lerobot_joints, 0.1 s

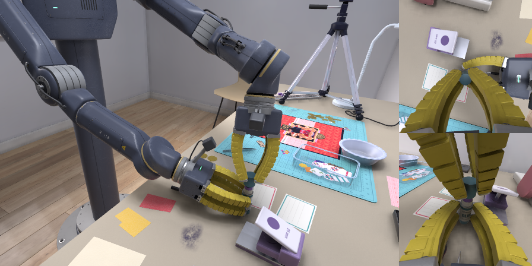R joints 41 -14 -22 32 -98 16 -89, 819 150 34, 75 59 -29, 62 -78 0, 23. L joints 65 14 -62 45 89 -83 2, 818 148 98, 23 -22 -95, -71 -70 -1, 11. Camera 1079 -199 411, -71 54 -45, 59 81 4
{"right_j1.pos": 41.4, "right_j2.pos": -13.7, "right_j3.pos": -22.3, "right_j4.pos": 31.8, "right_j5.pos": -97.8, "right_j6.pos": 15.9, "right_j7.pos": -88.9, "right_grip.pos": 21, "left_j1.pos": 65.5, "left_j2.pos": 14.4, "left_j3.pos": -62.0, "left_j4.pos": 44.8, "left_j5.pos": 88.5, "left_j6.pos": -82.9, "left_j7.pos": 2.4, "left_grip.pos": 10}

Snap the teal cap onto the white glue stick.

{"right_j1.pos": 41.4, "right_j2.pos": -13.7, "right_j3.pos": -22.3, "right_j4.pos": 31.8, "right_j5.pos": -97.7, "right_j6.pos": 15.9, "right_j7.pos": -88.9, "right_grip.pos": 17, "left_j1.pos": 65.2, "left_j2.pos": 14.1, "left_j3.pos": -61.9, "left_j4.pos": 43.9, "left_j5.pos": 88.2, "left_j6.pos": -82.2, "left_j7.pos": 1.6, "left_grip.pos": 0}
